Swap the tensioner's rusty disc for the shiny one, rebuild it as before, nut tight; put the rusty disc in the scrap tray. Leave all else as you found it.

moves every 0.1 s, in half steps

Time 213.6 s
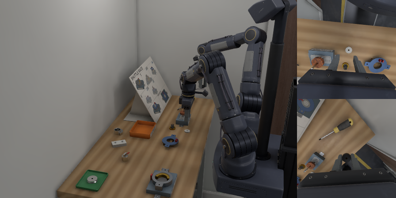C523 R580685723500600500584500554027e634598675 L550700653500600500473500404045e566604586

L495426575
L494446592
L494464600
L495482596
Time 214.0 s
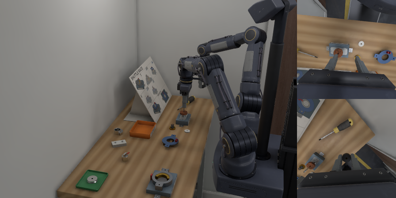C523 R580686724500600500584500554027e634598675 L549690672500600499473499404056e567611596

L497520568
L498560534
L498576510
L500572500
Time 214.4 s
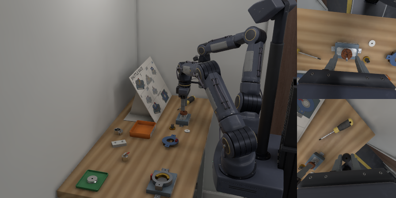C523 R580685723500600500584500554027e634598675 L548701679500600499473499404056e566621606

L501552499
L500534497
L500514497
hold
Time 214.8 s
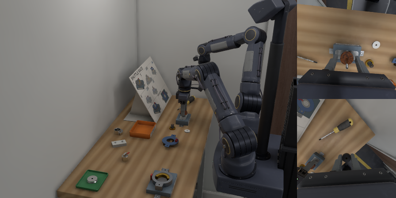C523 R580685724500600500584500554027e634598675 L548707679500600499473500404056e565623607

hold
L501498499501500501476
hold
L500498497500500500500
L500498497
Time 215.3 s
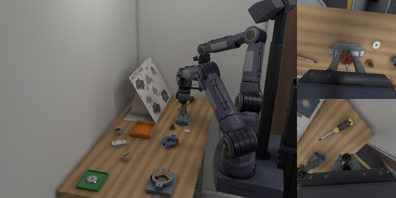C523 R580685724500600500584500554027e634598675 L548707679500600500474500404041e565623607

L501498499
hold
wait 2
L501482499
L501462499
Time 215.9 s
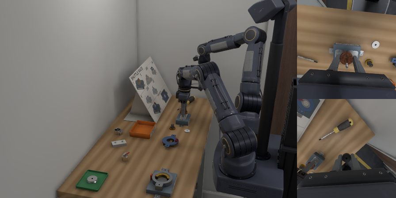C523 R580686724500600500584500554027e634598675 L548705679500600499474499404041e565623607

L501440499
L500428497
L493424493
L481432482
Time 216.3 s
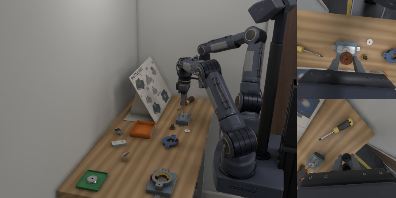C523 R580685724500600500584500554027e634598675 L547692678500600500473500404041e566619604

L457466461
L435496443
L421518431
L421520428e453486454
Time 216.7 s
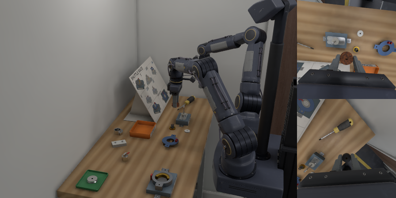C523 R579685723500600500584500554027e634598675 L534691667500600500474500404041e561615597

L421520428
L421520431
L420520435
L418522437
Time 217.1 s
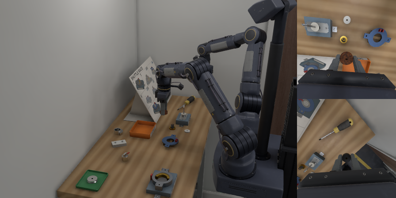C523 R580685724500600500584500554027e634598675 L517696654500600500473500404041e552613588

L409522445
L407522457
L410524481
L418526499
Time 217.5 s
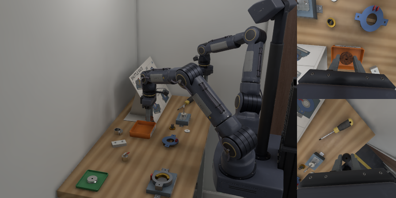C523 R580685724500600500584500554027e634598675 L498701647500600500473500404041e543618585

L443528506
L471526504501500501500
L492516500
L499506499
